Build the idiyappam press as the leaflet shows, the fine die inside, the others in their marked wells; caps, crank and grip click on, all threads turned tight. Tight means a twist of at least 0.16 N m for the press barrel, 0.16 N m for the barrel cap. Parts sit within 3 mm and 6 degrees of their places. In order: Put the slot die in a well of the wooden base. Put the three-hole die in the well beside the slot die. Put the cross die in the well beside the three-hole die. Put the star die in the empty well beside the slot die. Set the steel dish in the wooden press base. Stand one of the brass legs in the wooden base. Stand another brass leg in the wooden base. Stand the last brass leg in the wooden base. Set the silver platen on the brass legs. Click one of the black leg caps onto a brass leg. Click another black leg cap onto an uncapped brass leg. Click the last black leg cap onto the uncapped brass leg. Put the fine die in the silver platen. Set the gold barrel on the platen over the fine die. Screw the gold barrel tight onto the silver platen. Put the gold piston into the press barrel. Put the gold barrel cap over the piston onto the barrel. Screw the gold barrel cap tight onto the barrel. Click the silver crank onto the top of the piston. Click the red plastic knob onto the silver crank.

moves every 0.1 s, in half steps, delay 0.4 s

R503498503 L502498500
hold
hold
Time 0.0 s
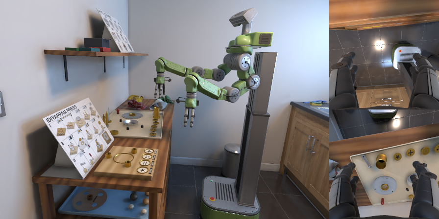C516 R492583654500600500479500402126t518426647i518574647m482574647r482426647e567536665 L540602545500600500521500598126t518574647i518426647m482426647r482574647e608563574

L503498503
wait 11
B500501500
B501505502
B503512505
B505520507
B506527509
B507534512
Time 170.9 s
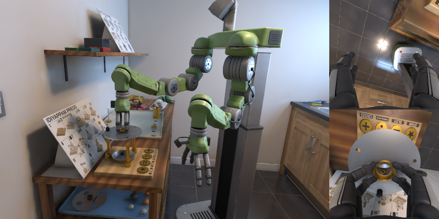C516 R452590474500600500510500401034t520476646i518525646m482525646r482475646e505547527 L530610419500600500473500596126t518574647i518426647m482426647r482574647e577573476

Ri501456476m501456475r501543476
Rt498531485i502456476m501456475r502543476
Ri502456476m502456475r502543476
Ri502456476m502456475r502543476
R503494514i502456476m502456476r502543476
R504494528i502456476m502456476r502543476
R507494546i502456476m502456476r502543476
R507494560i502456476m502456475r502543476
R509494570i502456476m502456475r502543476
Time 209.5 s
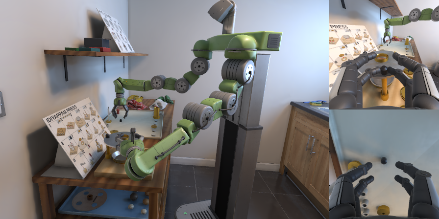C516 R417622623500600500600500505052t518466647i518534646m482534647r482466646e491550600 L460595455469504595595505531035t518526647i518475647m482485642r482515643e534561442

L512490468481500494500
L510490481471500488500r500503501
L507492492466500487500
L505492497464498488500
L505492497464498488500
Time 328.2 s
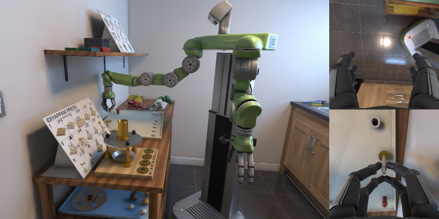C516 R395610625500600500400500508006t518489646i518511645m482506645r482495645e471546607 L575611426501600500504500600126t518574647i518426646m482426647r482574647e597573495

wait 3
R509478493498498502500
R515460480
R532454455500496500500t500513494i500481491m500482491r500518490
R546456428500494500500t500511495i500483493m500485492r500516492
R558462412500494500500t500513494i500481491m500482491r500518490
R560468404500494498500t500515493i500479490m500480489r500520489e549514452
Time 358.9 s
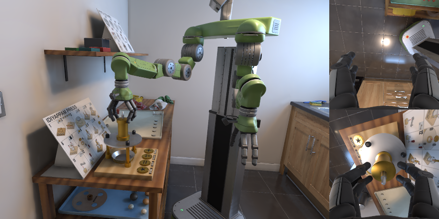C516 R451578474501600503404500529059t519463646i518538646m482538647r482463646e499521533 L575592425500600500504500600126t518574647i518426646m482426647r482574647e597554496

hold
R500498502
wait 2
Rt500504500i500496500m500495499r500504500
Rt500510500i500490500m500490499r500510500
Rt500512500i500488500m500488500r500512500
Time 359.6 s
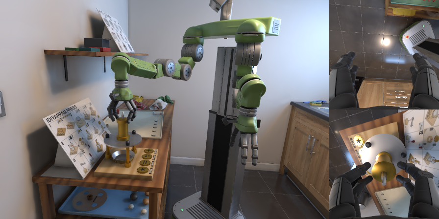C516 R451578473501600503404500529059t519463646i518538646m482538647r482463646e499521533 L575592425500600500504500600126t518574647i518426646m482426647r482574647e597554496

Rt500512500i500488500m500488500r500512500
Rt499500500i500499500m500499500r500502500
Rt500503498i500495498m500494498r500506498
R501500504500516500500t500504498i500494498m500493498r500507498
R501500504500558502500
R501498504500594502500
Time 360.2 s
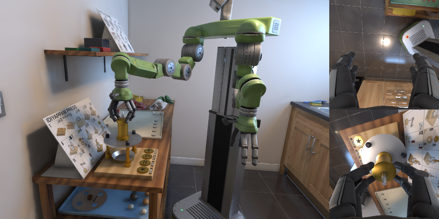C516 R451578473501600503404500529042t519471647i518530647m482529647r482470647e499521533 L575592425500600500504500600126t518574647i518426646m482426647r482574647e597554496

R501498504501610504500
R501498504501612504500
R501498504501612504500
R501498504500612502500
R501498504500612502500
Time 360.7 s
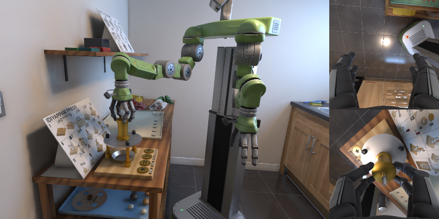C516 R451578474501600503427499569042t519471646i518529646m482529646r482471647e498523533 L575592425500600500504500600126t518574647i518426646m482426647r482574647e597554495

R501498504501612504500
R501498504501612504500
R501498504500612502500
R501498504500612502500
R501498504502612502500
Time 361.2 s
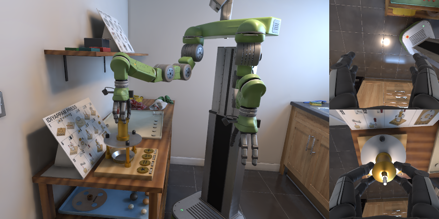C516 R451578473501600502520498598042t519471646i518529646m482529646r482471646e498528532 L575592425500600500504500600126t518574647i518426646m482426647r482574647e597554496

R501498504502614502500
R501498504501614504500
R501498504501612504500
R501498504500612502500
R501498504500612502500
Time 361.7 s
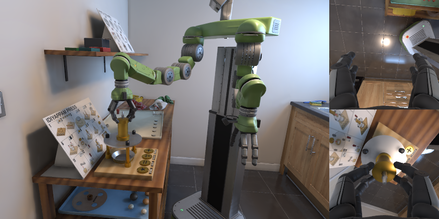C516 R451578474501600502590498544042t519471646i518529646m482529646r482471646e498532532 L575592425500600500504500600126t518574647i518426646m482426647r482574647e597554496

R501498504500612502500
R501498504500612502500
R501498504500612502500
R501498504502612502500
R501498504502612502500
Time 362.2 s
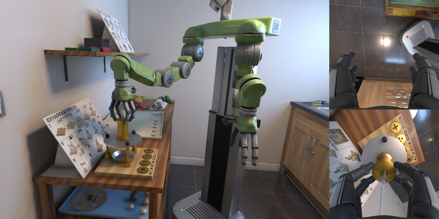C516 R451578474500600502579501438042t519471646i518529646m482529646r482471646e497536531 L575592425500600500504500600126t518574647i518426646m482426647r482574647e597554496

R501498504500612502500
R501498504501612504500
R501498504501614504500
R501498504500614502500
R501496504500612502500
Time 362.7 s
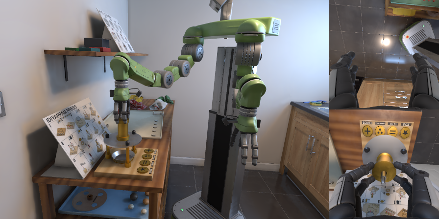C516 R451578473501600502489502401042t519471646i518529646m482529646r482471647e497537530 L575592425500600500504500600126t518574647i518426646m482426647r482574647e597554496

R501498504500594502500
R501498504500554502500
hold
hold
Rt500503499i500496499
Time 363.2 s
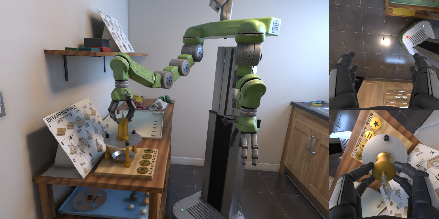C516 R451578473501600502410502456041t519471646i518529646m482529646r482471647e497538530 L575592425500600500504500600126t518574647i518426646m482426647r482574647e597554496

R501500504500492500500t500501500i500498500m500498500r500503500
R501500504500456498500t500499500i500501500m500501500r500499500
R501498506500414498500t500499500r500499500
R501500506500392498500t500498500i500502500m500502500r500498500
R501500504500388498500t500498500i500502500m500503500r500498500
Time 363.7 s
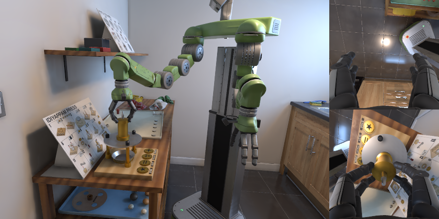C516 R451578473500600502405501469042t519471646i518529646m482529646r482470647e497538530 L575592425500600500504500600126t518574647i518426646m482426647r482574647e597554496

R503500504500388498500t500496500i500505500m500505500r500495500
R503496504499388496500t499493500i500507500m500507500r500494500
R503498506499388496500i500505500
R501498504498388498500t500497500
R501498504498388498500
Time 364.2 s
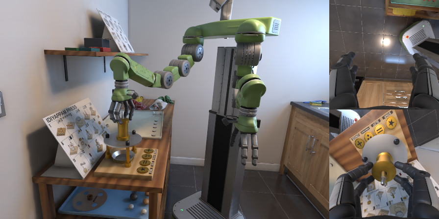C516 R451578473500600502457502410047t519468646i518532646m482531647r482468647e497537530 L575592425500600500504500600126t518574647i518426646m482426647r482574647e597554495

R501498504500388498500
R503498504500388498500
R503500504500388498500
R503498504500388498500
R501496504500388498500
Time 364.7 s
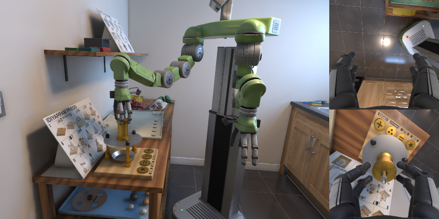C516 R451578473500600502545502411058t519462646i518537646m482537647r482462647e497536531 L575592425500600500504500600126t518574647i518426646m482426647r482574647e597554496

R501498504500390498500
R501498504499390496500
R503498504499388496500
R501498504498388498500
R503500504498388498500e501494504
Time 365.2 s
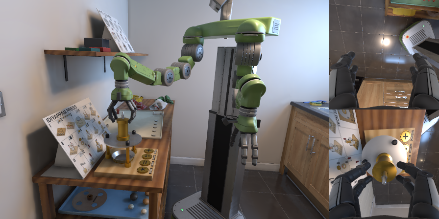C516 R451578473500600502600500501058t519462646i518537646m482537647r482462647e497534531 L575592425500600500504500600126t518574647i518426646m482426647r482574647e597554496

R501498504500390498500
R501498504500388498500
R501498504498388498500
R503498504498388498500
R501498504500390498500
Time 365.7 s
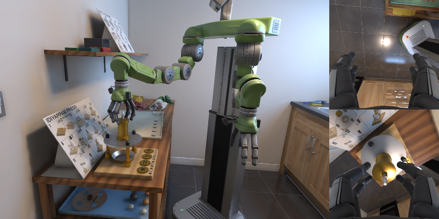C516 R451578473501600502553498585058t519462646i518537646m482537647r482462647e498531532 L575592425500600500504500600126t518574647i518426646m482426647r482574647e597554496

R501498504500388498500
R501498504499388496500
R503498504499388496500
R501498504498396498500
R501498504498434498500
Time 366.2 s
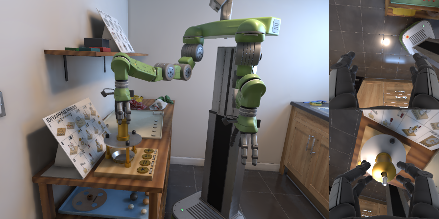C516 R451578474500600502465498594058t519462646i518537646m482537647r482462647e498527532 L575592425500600500504500600126t518574647i518426646m482426647r482574647e597554496

R501498504500476500500
R503498504500496500500
hold
hold
Rt499502500i500498500m500497500r500503499
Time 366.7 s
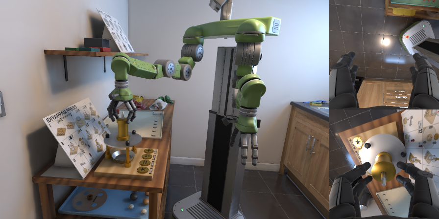C516 R451578474501600502405500531058t519462646i518537646m482537647r482462647e499522533 L575592425500600500504500600126t518574647i518426646m482426647r482574647e597554496

Rt499508500i500492500m500492500r500509499
Rt500512500i500488500m500488500r500512500
Rt500512500i500488500m500488500r500512500
Rt500502500i500499500m500499500r500501500
Rt500502499i500495499m500496499r500504499
R501500504500508500500t500504499i500493498m500493498r500506498
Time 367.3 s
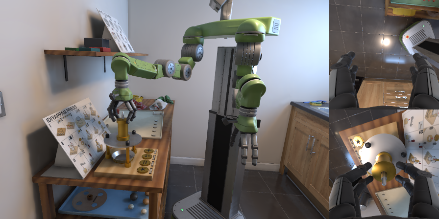C516 R451578474501600502405500531050t518467646i518533646m482533647r482467646e499522533 L575592425500600500504500600126t518574647i518426646m482426647r482574647e597554496

R501498504500546502500t500504499
R501498504500586502500m500494498
R501498504500606502500t500504499
R501498504500612502500
R501498504501612504500m500495499
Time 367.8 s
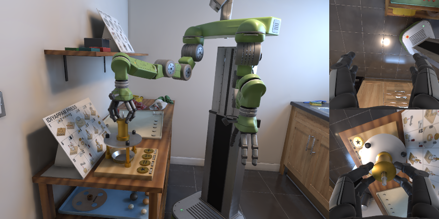C516 R451578474501600502407500536043t518470647i518529646m482529647r482471646e499522533 L575592425500600500504500600126t518574647i518426646m482426647r482574647e597554496

R501498504501612504500
R501498504500612502500
R501498504500612502500
R499498504502612502500
R501498504502612502500
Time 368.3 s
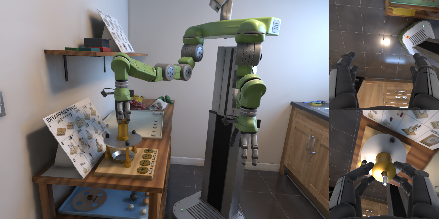C516 R451578474501600502476498597043t519470646i518529646m482529646r482471646e498527533 L575592425500600500504500600126t518574647i518426646m482426647r482574647e597554496

R501498504501612504500
R501498504501612504500
R501498504500612502500
R501498504500612502500
R501498504502612502500
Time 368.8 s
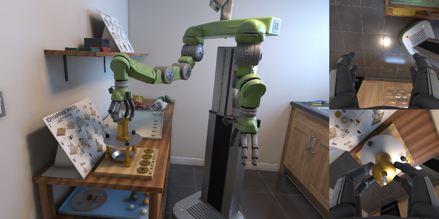C516 R451578474501600502570498571043t519470646i518529646m482529646r482471646e498531532 L575592425500600500504500600126t518574647i518426646m482426647r482574647e597554496

R501498504502612502500
R501498504500612502500
R501498504501612504500
R501498504501612504500
R501498504500612502500
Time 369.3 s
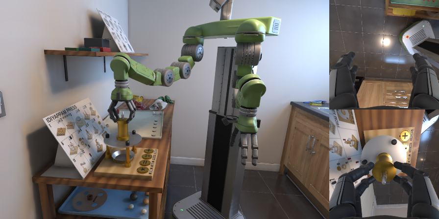C516 R451578473501600502598500479042t519471646i518529646m482529646r482471646e497534531 L575592425500600500504500600126t518574647i518426646m482426647r482574647e597554496

R501498504500612502500
R501498504500612502500
R501498504500612502500
R501498506500614502500
R501498506502614502500
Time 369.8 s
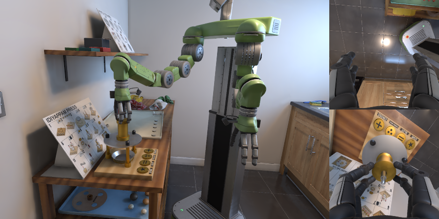C516 R451578473501600502534502406042t519471646i518529646m482529646r482471646e497536531 L575592425500600500504500600126t518574647i518426646m482426647r482574647e597554496

R501496504502612502500
R501496504501612504500
R501498504501604504500
R503498504500568502500
hold
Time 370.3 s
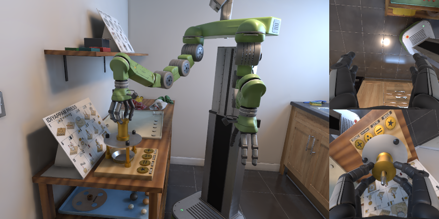C516 R451578473501600502437503422042t519471646i518529646m482529646r482471646e497537530 L575592425500600500504500600126t518574647i518426646m482426647r482574647e597554496

hold
R501496504
R501496504500500500500t500503499i501496499m501497500r501505499
R501498504t500501500i500499500m500499500r500502500
R501500504500492500500t500499500i500501500m500501500r500499500
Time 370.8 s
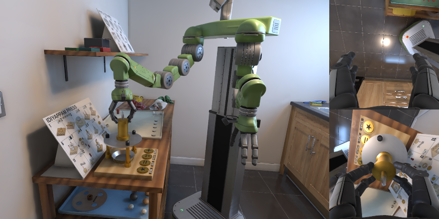C516 R451578473501600502404501471042t519471646i518529646m482528646r482471646e497538530 L575592425500600500504500600126t518574647i518426646m482426647r482574647e597554496

R501500504500456500500t500499500i500501500m500501500r500499500
R503500504500418498500t500498500i500502500m500502500r500498500
R503500504500398498500t500497500i500503500m500503500r500498500
R501498506499394496500t500494500i500506500m500507500r500494500
R501498506499394496500t500493500i500506500m500507500r500494500
R501498504498394498500t500496500r500495500
R503498504498394498500r500498500
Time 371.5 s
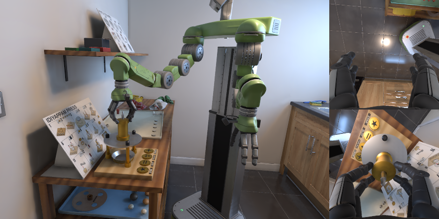C516 R451578473500600502412501452045t519469646i518530646m482530646r482469647e497537530 L575592425500600500504500600126t518574647i518426646m482426647r482574647e597554496

R503498504500392498500
R503498504500392498500
R503500504500394498500
R501498504500394498500
R501496504500394498500
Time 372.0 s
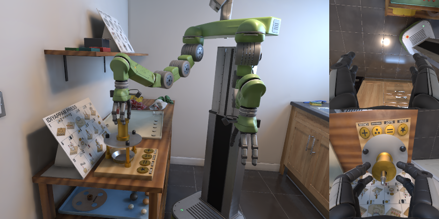C516 R451579473500600502498502400058t519462646i518536646m482537646r482463647e497537531 L575592425500600500504500600126t518574647i518426646m482426647r482574647e597554496

R503498504500394498500
R501498504500394498500
R501498504500394498500
R501498504499394496500
R503498504499392496500e498496500 Le500498498
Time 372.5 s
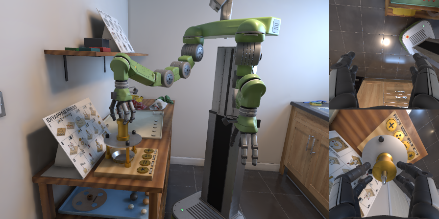C516 R451578473500600502581501441058t519462646i518537646m482537646r482463647e497535531 L575592425500600500504500600126t518574647i518426646m482426647r482574647e597554496

R501498504498392498500
R501498504498394498500
R501498504500394498500
R503498504500394498500
R503498504498394498500
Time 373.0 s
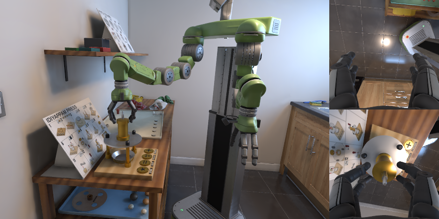C516 R451578473501600503594498533058t519462646i518537646m482537646r482463647e497533531 L575592425500600500504500600126t518574647i518426646m482426647r482574647e597554496

R503498504498394498500
R501498504500394498500
R501498504500394498500
R501498504500400498500
R501498504500436498500
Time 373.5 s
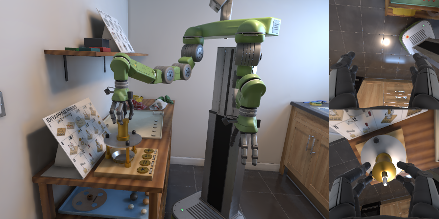C516 R451578473501600502526498596058t519462646i518537646m482537646r482463647e498530532 L575592425500600500504500600126t518574647i518426646m482426647r482574647e597554496

hold
R501498504498496500500
hold
hold
Rt500503500i500498500m500497500r500503500
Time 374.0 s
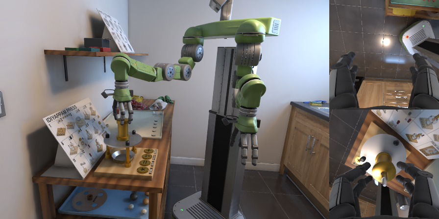C516 R451578474501600503445498584058t519462646i518537646m482537646r482463647e498526532 L575592425500600500504500600126t518574647i518426646m482426647r482574647e597554496

Rt500508500i500492500m500492500r500508500
Rt500512500i500488500m500488500r500512500
Rt500512500i500488500m500488500r500512500
Rt500501500i500499500m500499500r500502500
Rt500502499i500496499m500495499r500506498
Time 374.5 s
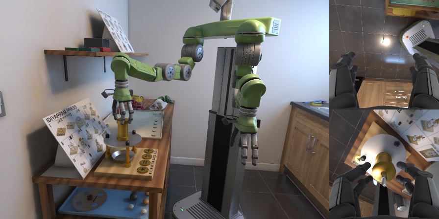C516 R451578474501600502444499583056t519464646i518536646m482536646r482464647e498527533 L575592425500600500504500600126t518574647i518426646m482426647r482574647e597554496

R501500504500508500500t500504498i500493498m500493498r500508497
R501500504500546500500i500493498r500508498
R501498504500588502500
R501498504500610502500
R501498504500614502500
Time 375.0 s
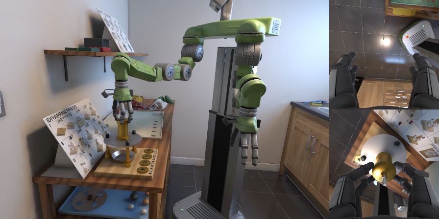C516 R451578473501600502444499583043t519470647i518530647m482530647r482470647e498527533 L575592425500600500504500600126t518574647i518426646m482426647r482574647e597554496

R501498504500616502500
R501498504503616504500
R501498504503616504500
R503498504500616502500
R501498504500614502500
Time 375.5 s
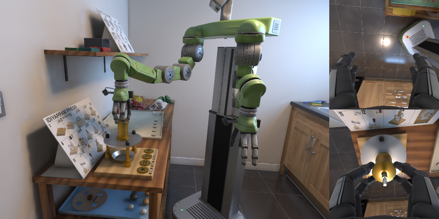C516 R451578474501600502513498599041t519471646i518529646m482529646r482471646e498530532 L575592425500600500504500600126t518574647i518426646m482426647r482574647e597554496

R501498504500614502500
R501498504500614502500
R501498504500616502500
R501498504502616502500
R501498504502614502500t499503500
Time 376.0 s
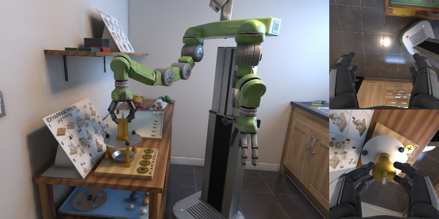C516 R451578474501600502596499529041t519472646i518529646m482529646r482471646e497534531 L575592425500600500504500600126t518574647i518426646m482426647r482574647e597554496

R501498504503614504500
R501498504501616504500
R501498504500616502500t500503499
R499498504500616502500
R501498504500614502500
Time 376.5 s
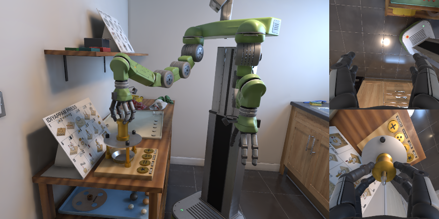C516 R451578474501600502573501432041t519472646i518529646m482529646r482471646e497536531 L575592425500600500504500600126t518574647i518426646m482426647r482574647e597554496

R501498504500608502500
R501498504500570502500
hold
hold
hold
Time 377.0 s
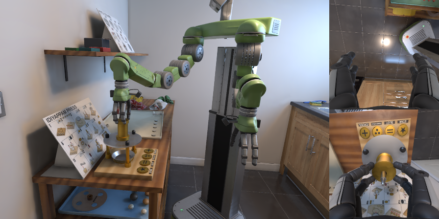C516 R451579473501600502479502402041t519471646i518528646m482529646r482471647e497538531 L575592425500600500504500600126t518574647i518426646m482426647r482574647e597554496

R501496504500516500500t500506499i500492499m500491498r500510498
R501496504500530500500t500507498i500491498m500490497r500511497
R501498504500536500500
R503498506502538500500m500490498
R503498506502538502500m500491498
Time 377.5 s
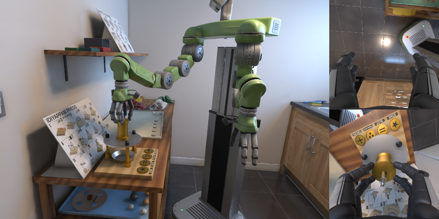C516 R451579473500600502459502409041t519471646i518528646m482529646r482471647e497538531 L575592425500600500504500600126t518574647i518426646m482426647r482574647e597554496

R501498504500536502500
R501498504500524500500
R501498506500510500500
hold
hold
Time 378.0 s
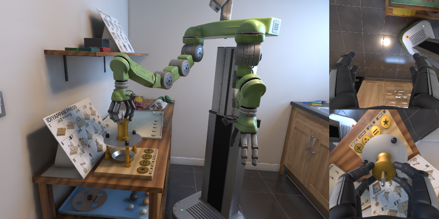C516 R451579473500600502432502427040t519471646i518527646m482528646r482471646e497538530 L575592425500600500504500600126t518574647i518426646m482426647r482574647e597554496

R501496506500500500500t500505499i500494499m500493499r500508498
Rt500502500i500498500m500498500r500503500
R501494504500500500500t500499500i500501500m500501500r500499500
R501490504t500499500i500501500m500501500r500499500
R501474508500504500500t500498500i500502500m500502500r500498500
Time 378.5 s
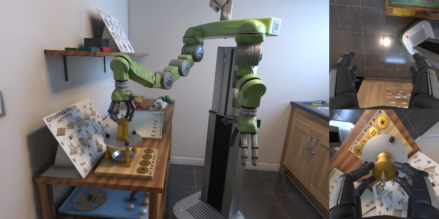C516 R451578473501600502427502431040t519472646i518528646m482528646r482471646e497538530 L575592425500600500504500600126t518574647i518426646m482426647r482574647e597554496

R502462512500506500500t500498500i500502500m500502500r500498500
R500466526500508500500t500494500i500506500m500506500r500494500
R500478540500512500500t500494500i500507500m500506500r500493500
R499484549500512500500m500506500
R496486565500516500500r500497500
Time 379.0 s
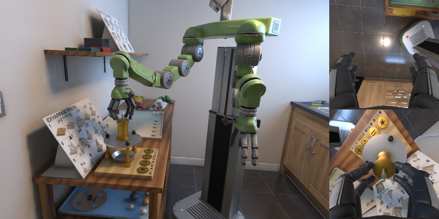C516 R451575474500600502426502432044t519469646i518530646m482530646r482470647e496537530 L575592425500600500504500600126t518574647i518426646m482426647r482574647e597554496

R491492588500522500500
R490502607500528498500
R489508613500530500500
R487514613500530500500e519502574 Le500502498
R484518612500530500500
